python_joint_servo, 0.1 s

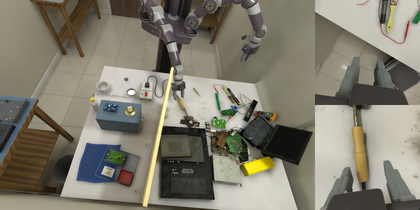R joints -48 87 3 37 -2 24 4, 502 304 60, 33 34 -88, 72 -69 0, 55. L joints 87 30 13 88 5 42 -51, 99 650 269, 6 9 -99, 62 -78 -4, 28. Torso joints 746. Base. Camera 1219 327 1058, -50 -13 -86, -39 92 9
right.servo_j([-0.843, 1.517, 0.052, 0.651, -0.038, 0.425, 0.067])
right.gripper.move(0.055)
left.servo_j([1.514, 0.522, 0.235, 1.545, 0.079, 0.742, -0.897])
left.gripper.move(0.028)
torso.move(0.746)
base.move(0.000, 0.000, 0.000)

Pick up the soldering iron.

right.servo_j([-0.847, 1.506, 0.072, 0.666, -0.050, 0.371, 0.093])
right.gripper.move(0.050)
